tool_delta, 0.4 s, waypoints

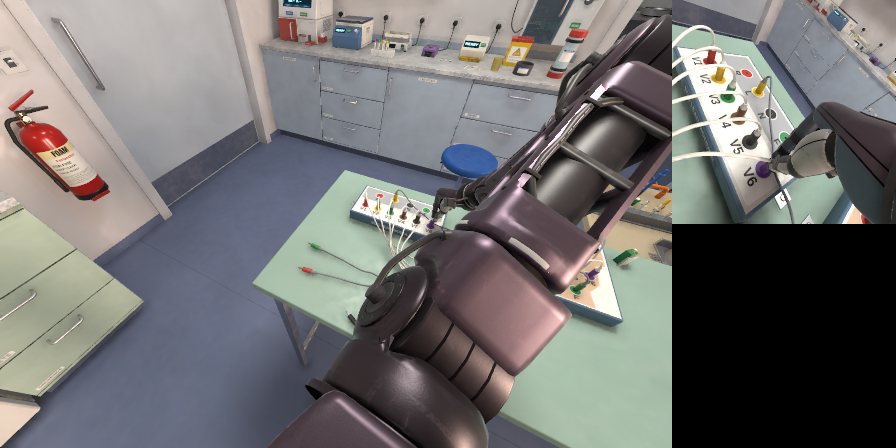R 271 483 475, -14 99 1, -9 -2 100, 0, tips 13 32 106, 14 41 105, 5 37 57, -8 33 52, -17 33 47. Base. Head -56 48. Camera 1413, 0 74 68, 100 0 0

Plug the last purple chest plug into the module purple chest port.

R498500502502500500500t504533485i506473484m500500497r500500498l500500497 B501500500
